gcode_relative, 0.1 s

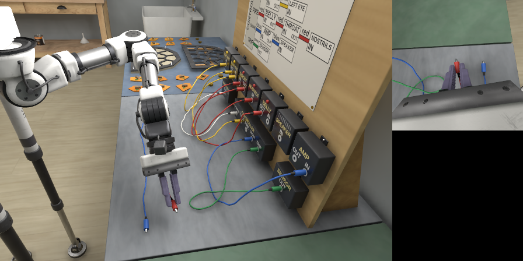R 617 -303 69, 13 -63 -77, -98 -19 -1, 11. Base. Camera 574 -711 574, 18 79 -58, 98 -19 5

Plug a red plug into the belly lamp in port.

G91 G1 X10.5 Y7.3 Z10.3 A0.0 B0.1 C3.7 S0.0
